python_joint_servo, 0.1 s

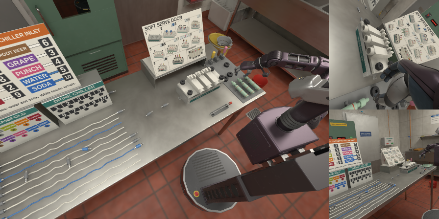R joints 119 64 -118 121 88 -46 4, 466 -177 982, 13 -10 -99, 62 78 0, 35, tips 13 16 104, 20 63 105, 5 64 106, -8 34 55, -18 32 50. Torso joints 615. Base. Camera -59 509 1703, 48 -18 -86, -29 -96 4
arm.servo_j([2.068, 1.123, -2.052, 2.109, 1.532, -0.806, 0.063])
arm.gripper.move(0.035)
arm.move_thumb(0.013, 0.016, 0.104)
arm.move_index(0.020, 0.063, 0.105)
arm.move_middle(0.005, 0.064, 0.106)
arm.move_ring(-0.008, 0.034, 0.055)
arm.move_little(-0.018, 0.032, 0.050)
torso.move(0.615)
base.move(0.000, 0.000, 0.000)

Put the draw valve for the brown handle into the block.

arm.servo_j([2.066, 1.112, -2.052, 2.106, 1.528, -0.805, 0.071])
arm.move_thumb(0.013, 0.015, 0.104)
arm.move_middle(0.005, 0.063, 0.106)
base.move(-0.021, -0.033, -0.001)
